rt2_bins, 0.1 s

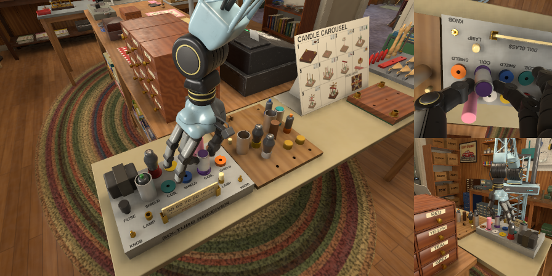R 659 -88 114, 1 3 -100, 34 94 3, 27, tips 0 -25 175, 30 94 176, 0 25 178, -30 94 176. Camera 398 239 560, 44 -59 -68, -82 -58 -3

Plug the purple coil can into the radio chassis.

0 128 128 128 128 128 128 235 128 122 132 128 128 128 128 137 136 128 128 128
